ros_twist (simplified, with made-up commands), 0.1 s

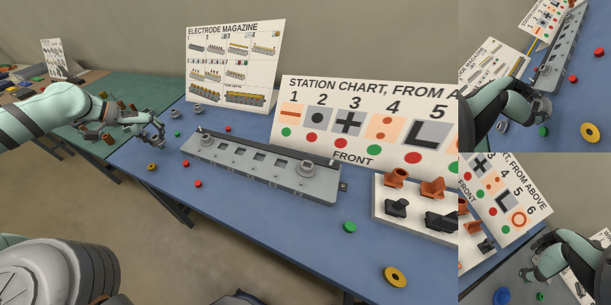R 564 -320 136, 0 0 -100, 98 21 0, 42, tips 13 12 104, 18 66 105, 3 66 106. L 429 479 81, 6 -6 -100, -85 52 -8, 24, tips 13 -20 104, 18 -56 105, 3 -57 105. Base. Head 30 32. Camera 234 46 389, 53 43 -73, 48 -86 -16

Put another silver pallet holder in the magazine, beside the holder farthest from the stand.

right_twist: {linear: {x: 0.000, y: 0.000, z: 0.000}, angular: {x: 0.00, y: 0.00, z: 0.00}}
right_gripper: {position: 0.041}
right_thumb: {thumb_x: 0.000, thumb_y: 0.000, thumb_z: 0.000}
right_index: {index_x: 0.000, index_y: 0.000, index_z: 0.000}
right_middle: {middle_x: 0.000, middle_y: 0.000, middle_z: 0.000}
left_twist: {linear: {x: 0.118, y: -0.260, z: 0.048}, angular: {x: -0.19, y: -0.23, z: -0.11}}
left_gripper: {position: 0.009}
left_thumb: {thumb_x: 0.000, thumb_y: 0.000, thumb_z: 0.000}
left_index: {index_x: 0.000, index_y: 0.000, index_z: 0.000}
left_middle: {middle_x: 0.000, middle_y: 0.000, middle_z: 0.000}
cmd_vel: {linear: {x: 0.000, y: 0.000}, angular: {z: 0.00}}
head: {pan: 0.00, tilt: 0.00}
